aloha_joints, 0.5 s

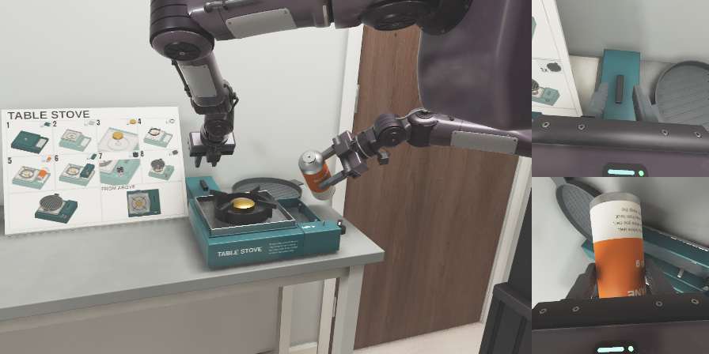R joints 16 19 -46 96 -26 -37 -17, 503 82 124, 49 59 -64, -82 5 -58, 65. L joints 71 59 -103 84 -16 -22 -78, 650 351 129, 70 0 -72, 0 -100 -1, 34. Torso joints 821. Base. Camera -448 586 476, 89 -33 -33, -34 -94 4
[1.233, 1.029, -1.793, 1.458, -0.287, -0.376, -1.355, 0.31, 0.282, 0.330, -0.798, 1.677, -0.453, -0.643, -0.298, 0.59, 0.821, 0.000, 0.000, 0.000]

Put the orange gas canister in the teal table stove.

[1.233, 1.030, -1.793, 1.460, -0.286, -0.377, -1.355, 0.31, 0.545, 0.222, -1.059, 1.630, -0.596, -1.031, -0.571, 0.50, 0.821, 0.000, 0.000, 0.000]
